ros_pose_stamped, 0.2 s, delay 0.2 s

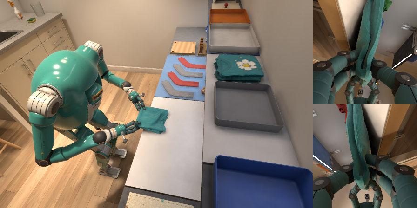R 401 -61 34, 71 67 -22, -29 -1 -96, 3, tips 0 -13 146, 12 6 147, -12 7 148. L 401 69 37, 71 -67 -21, 29 0 96, 3, tips 0 8 147, 12 -11 148, -12 -11 148. Base. Camera 711 -667 877, -20 67 -71, 97 21 -7
right_pose: {position: {x: 0.4014, y: -0.0605, z: 0.0337}, orientation: {x: -0.686, y: 0.376, z: -0.189, w: 0.594}}
right_gripper: {position: 0.0027}
right_thumb: {thumb_x: 0.0000, thumb_y: -0.0132, thumb_z: 0.1462}
right_index: {index_x: 0.0115, index_y: 0.0062, index_z: 0.1473}
right_middle: {middle_x: -0.0115, middle_y: 0.0070, middle_z: 0.1477}
left_pose: {position: {x: 0.4013, y: 0.0687, z: 0.0372}, orientation: {x: 0.680, y: 0.379, z: 0.190, w: 0.598}}
left_gripper: {position: 0.0025}
left_thumb: {thumb_x: 0.0000, thumb_y: 0.0083, thumb_z: 0.1466}
left_index: {index_x: 0.0115, index_y: -0.0113, index_z: 0.1475}
left_middle: {middle_x: -0.0115, middle_y: -0.0113, middle_z: 0.1476}
base: {forward: 0.0000, left: 0.0000, turn_left: 0.000}

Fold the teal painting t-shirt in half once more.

right_pose: {position: {x: 0.4012, y: -0.0607, z: 0.0519}, orientation: {x: -0.701, y: 0.432, z: -0.115, w: 0.555}}
right_gripper: {position: 0.0000}
right_thumb: {thumb_x: 0.0000, thumb_y: 0.0193, thumb_z: 0.1261}
right_index: {index_x: 0.0115, index_y: -0.0203, index_z: 0.1326}
right_middle: {middle_x: -0.0115, middle_y: -0.0187, middle_z: 0.1331}
left_pose: {position: {x: 0.4012, y: 0.0696, z: 0.0561}, orientation: {x: 0.695, y: 0.434, z: 0.116, w: 0.561}}
left_gripper: {position: 0.0000}
left_thumb: {thumb_x: 0.0000, thumb_y: -0.0245, thumb_z: 0.1251}
left_index: {index_x: 0.0115, index_y: 0.0147, index_z: 0.1337}
left_middle: {middle_x: -0.0115, middle_y: 0.0146, middle_z: 0.1339}
base: {forward: 0.0003, left: -0.0003, turn_left: 0.000}
